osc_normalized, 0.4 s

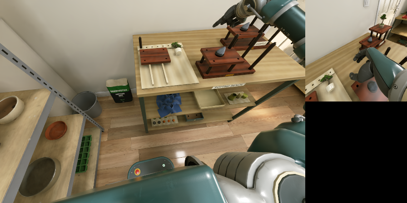R 648 -462 1050, 57 27 -78, 45 -89 1, 43, tips 15 18 124, 24 75 125, 7 76 125, -10 41 66, -21 39 60. Base. Camera 120 -19 1302, 52 -10 -85, -20 -98 0

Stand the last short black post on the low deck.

[0.285, 0.524, -0.002, 0.005, -0.008, 0.131, 0.10, 0.000, 0.000, 0.000, 0.000, 0.000, 0.000, 0.000, 0.000, 0.000, 0.000, 0.000, 0.000, 0.000, 0.000, 0.000, 0.000, 0.000, 0.000]
